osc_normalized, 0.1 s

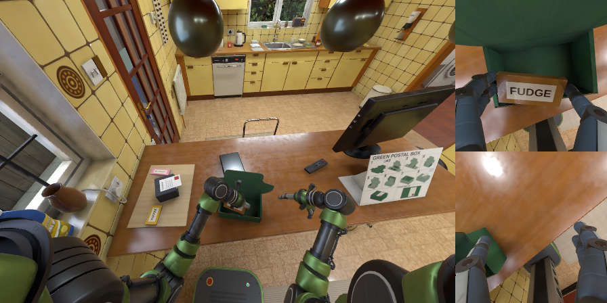R 433 -301 124, 17 0 -99, -49 -87 -9, 126, tips 0 -75 145, 12 74 146, -12 74 147. L 436 -16 114, 30 -6 -95, -31 -95 -3, 105, tips 0 62 146, 12 -60 147, -12 -60 147. Base. Camera 112 4 840, 68 4 -74, 6 -100 0

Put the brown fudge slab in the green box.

[0.000, 0.000, 0.000, 0.000, 0.000, 0.000, -1.00, 0.000, 0.000, 0.000, 0.000, 0.000, 0.000, 0.000, 0.000, 0.000, 0.000, -0.034, -0.006, -0.002, 0.047, 0.081, -0.44, 0.000, 0.000, 0.000, 0.000, 0.000, 0.000, 0.000, 0.000, 0.000, 0.000, 0.000, 0.000]
